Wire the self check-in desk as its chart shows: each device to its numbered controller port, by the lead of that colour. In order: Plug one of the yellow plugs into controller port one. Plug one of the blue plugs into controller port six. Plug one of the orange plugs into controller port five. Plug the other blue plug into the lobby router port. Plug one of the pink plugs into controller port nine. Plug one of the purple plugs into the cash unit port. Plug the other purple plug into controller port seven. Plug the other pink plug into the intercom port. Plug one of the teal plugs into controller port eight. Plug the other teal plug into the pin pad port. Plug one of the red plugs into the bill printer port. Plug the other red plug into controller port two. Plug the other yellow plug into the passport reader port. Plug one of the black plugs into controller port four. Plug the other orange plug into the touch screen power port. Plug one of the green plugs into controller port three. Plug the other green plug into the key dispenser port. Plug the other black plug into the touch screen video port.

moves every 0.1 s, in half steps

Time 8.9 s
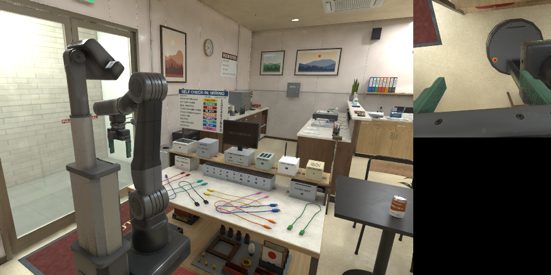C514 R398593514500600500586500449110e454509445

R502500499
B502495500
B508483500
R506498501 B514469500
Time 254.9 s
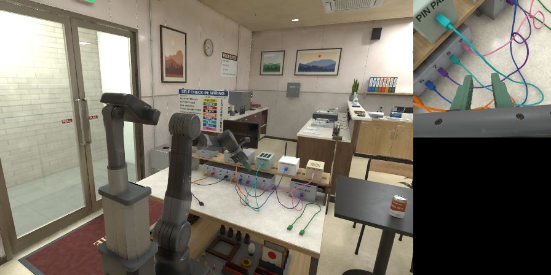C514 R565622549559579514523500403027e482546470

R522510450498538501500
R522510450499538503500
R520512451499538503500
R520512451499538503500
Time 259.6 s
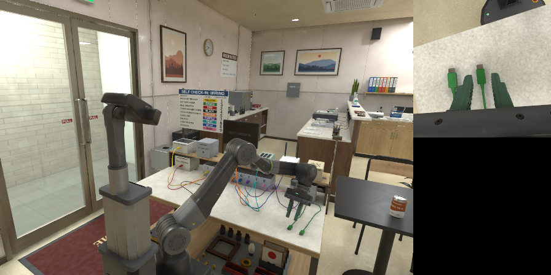C514 R602656481465586462426500568027e540574480

R487534482500492500500
R492534486500494500500
R496532493499496498500
R496526498
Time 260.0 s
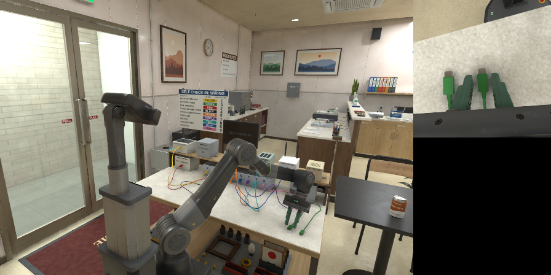C514 R601664479467586461424500565027e540574480

R497514499
hold
R497498499
R497498499500500500473
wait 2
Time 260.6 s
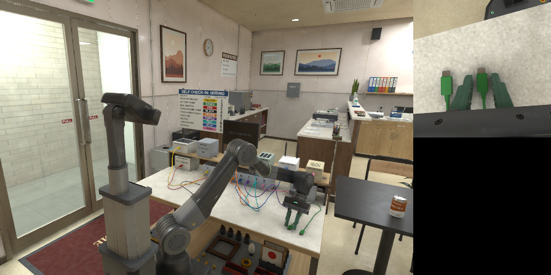C514 R601665479467586461424500565027e540575480

hold
hold
hold
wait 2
R497464499
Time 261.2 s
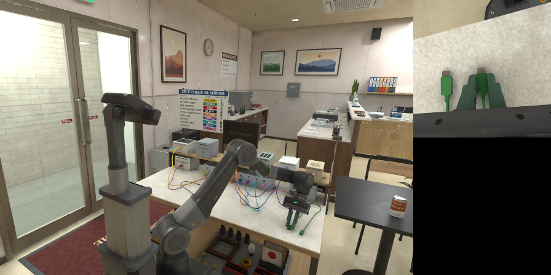C514 R601664479467586460424500565015e540575480

R495430499500496500500
R492412498500486500500
R486414496498476501500
R484430496497468502500
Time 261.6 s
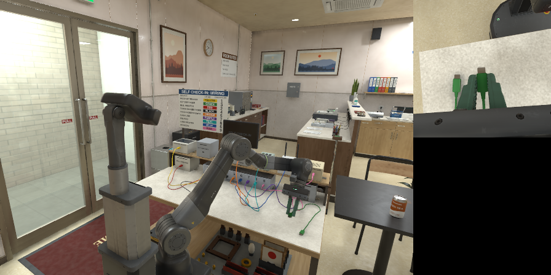C514 R599646478472585456416500554015e533569479

R481452495495464503500
R481464495495462503500
R481466495497462502500
R481466495496462500500
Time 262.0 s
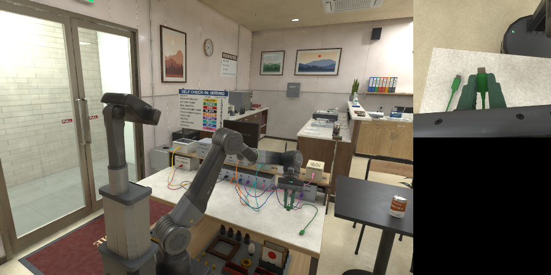C514 R596639477484583447404500528015e524562478

R481466495496462500500
R479466496496462500500
R482464497496464500500
R482464497496462500500
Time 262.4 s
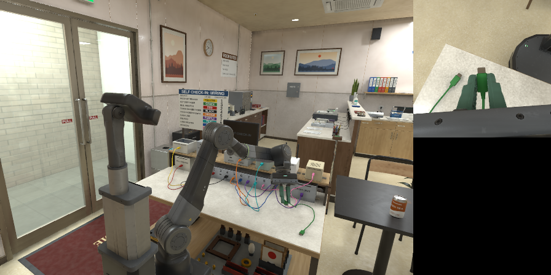C514 R592631477500581442400500500015e514556475

R482466497496462500500
R480466498495462499500
R483466498495462499500
R483464498496462498500
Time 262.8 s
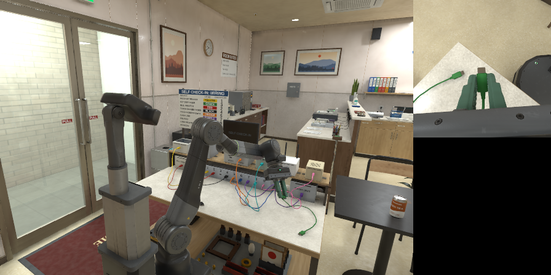C514 R589624477518579441404500471015e503551471

R483464498497464499500
R481464499496462498500
R482464501496462498500
R485460502496462498500
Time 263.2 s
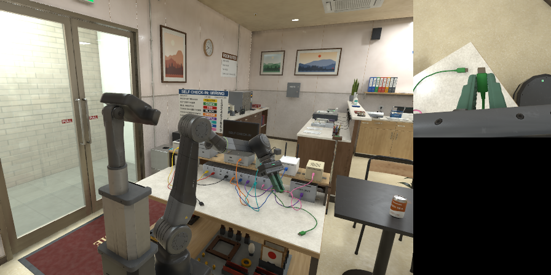C514 R585616477535577447416500446015e492546464

R486456504495462496500
R487452505495462496500
R488450507495464496500
R490448511495464496500
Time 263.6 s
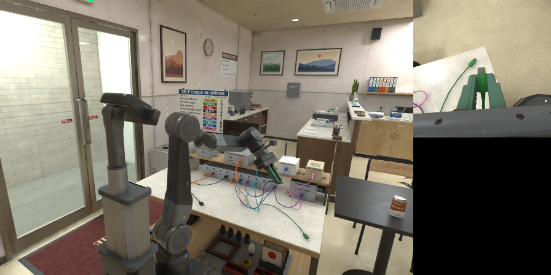C514 R583606478551574456435500424015e481544455

R488448512496462493500
R487446510496462493500
R487446510497462495500
R488448512497462495500
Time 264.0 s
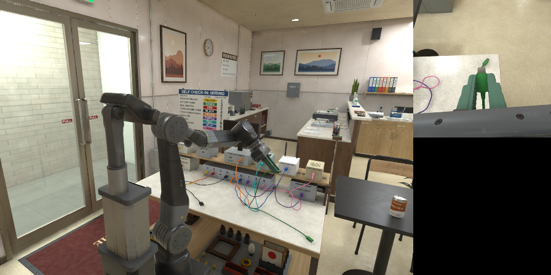C514 R581595481565570471459500409015e471543446

R489448513498462492500
R488446514498462492500
R487446513499462494500
R487446513500462493500
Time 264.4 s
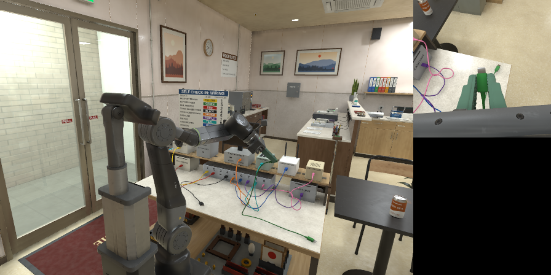C514 R578583483574566490487500401015e461544438

R487448513500464493500
R485448514500464493500
R486448515500462493500
R484446516500462493500
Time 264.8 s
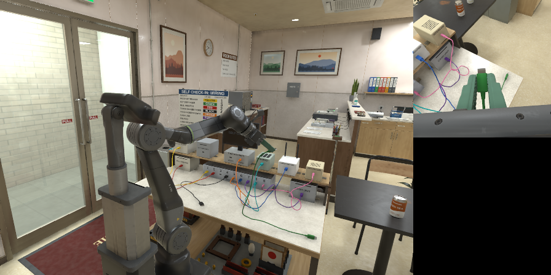C514 R575572486578562511515500401015e454545431

R481448516501462495500
R475456521501462495500
R467462526502462496500
R453476539501462497500
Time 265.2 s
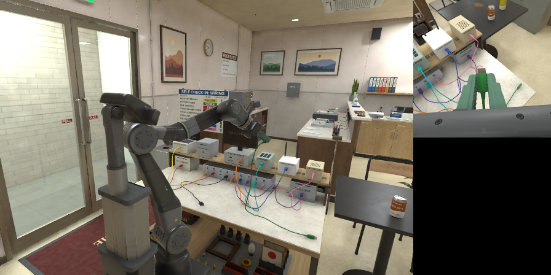C514 R569563491574559534542500409015e448547428

R438488548500462500500
R425504558499464503500
R436512549499472503500
R469510525
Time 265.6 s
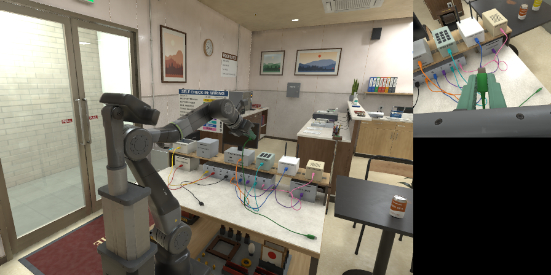C514 R555564501564559549561500421015e446549420

hold
hold
hold
hold
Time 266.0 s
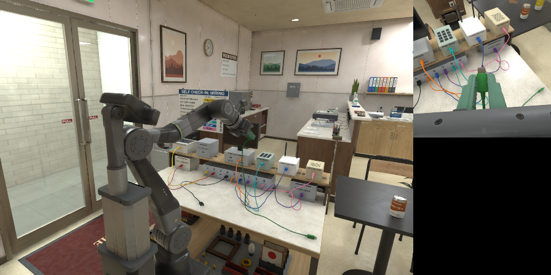C514 R555564502564559549561500421015e446549420

hold
R502502503
hold
hold
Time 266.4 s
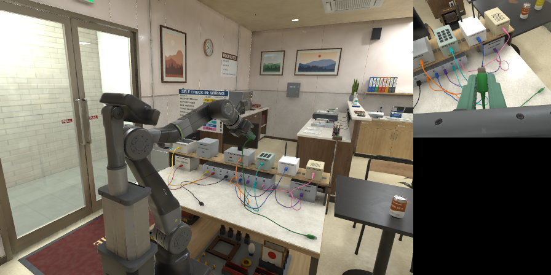C514 R555564502564559549561500421015e446549420

hold
hold
hold
R492528526496490505500
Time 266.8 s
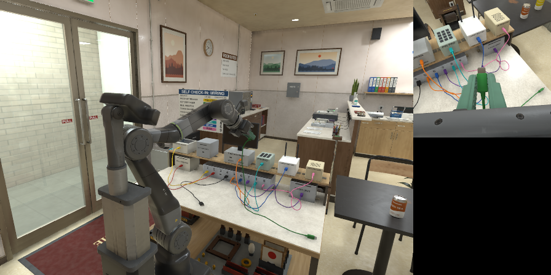C514 R555564502563560550562500421015e446549420

R481558551492480510500
R469572565492478510500
R454570569492480510500
R440564568492480507500
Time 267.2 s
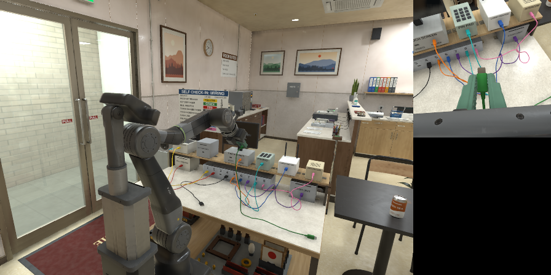C514 R547579516551567554573500432015e451548420

R430556567492480507500
R420546561494478506500
R414540560496478505500
R411536557496480505500
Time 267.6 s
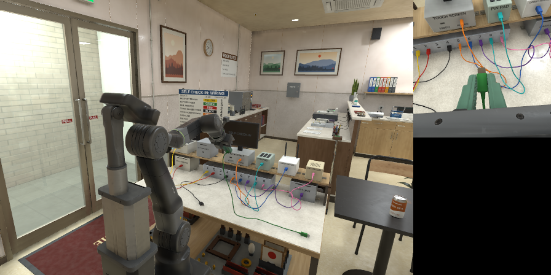C514 R530589530540571558583499444015e459548417

R411534557496480505500
R411534557496480505500
R411534557498482504500
R411532557497482502500
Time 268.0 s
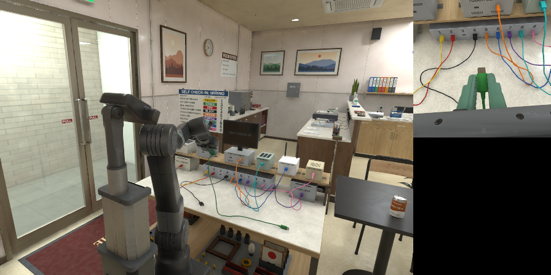C514 R510597542531574560589500455015e467547418

R411532557497484502500
R411532557496484505500
R416534559496484505500
R436546565495488503500
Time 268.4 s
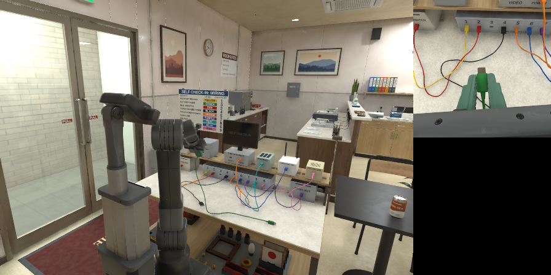C514 R492604554522576561594500465015e473545427

R463558571495494503500
R501566569495500503500
R536570562497506502500
R555572558497510502500
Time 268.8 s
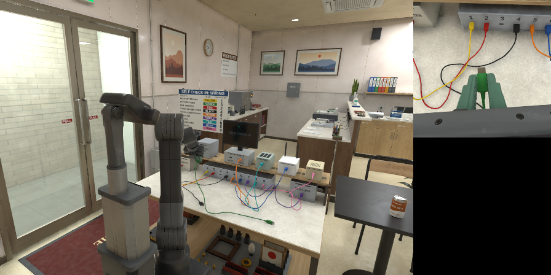C514 R494619569522579557593500464015e471543447

R560572555495512503500
R560570555494512501500
R560570555496512500500
R560570555497512502500
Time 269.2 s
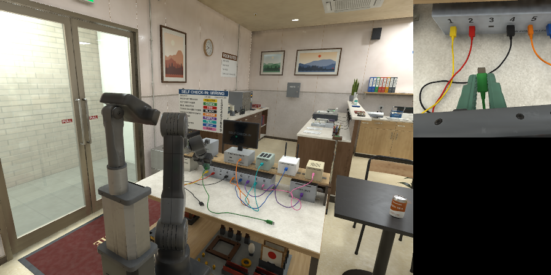C514 R506635581525582551590500456015e472545468

R559568553497510502500
R553564550497508502500
R545558548498506501500
R535550544500504500500
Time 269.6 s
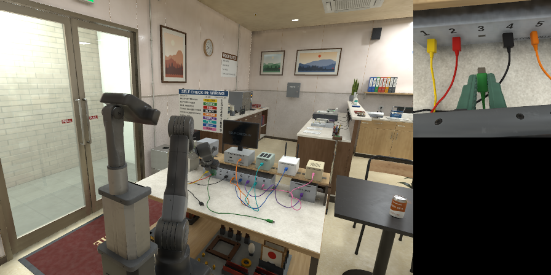C514 R517649592527584548587500452015e476551488

R531544540500502500500
R523536535
R519530528
R511516515
